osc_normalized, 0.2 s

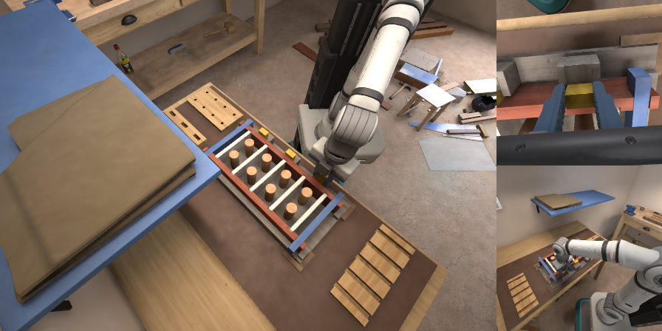R 383 -169 100, 0 0 -100, 74 67 0, 29. Base. Camera 671 -382 683, -49 0 -87, 2 100 -1

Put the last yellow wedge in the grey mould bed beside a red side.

[0.000, 0.000, 0.000, 0.000, 0.000, 0.000, 0.24, 0.000, 0.000, 0.000]
